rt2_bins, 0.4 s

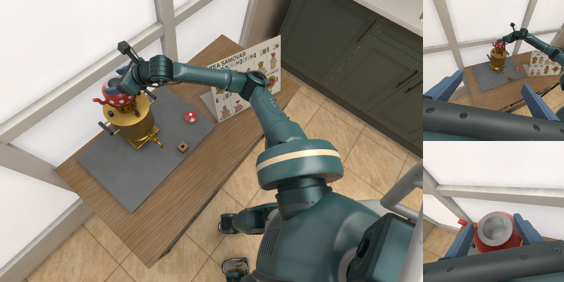R 523 -569 388, 79 -28 -55, -34 -94 -2, 74. L 378 44 644, 29 -83 -48, -96 -26 -12, 110. Base. Camera 292 -88 971, -11 -40 -91, -99 8 8

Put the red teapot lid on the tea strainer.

0 125 129 130 128 128 128 72 128 128 128 128 128 128 0 128 128 128
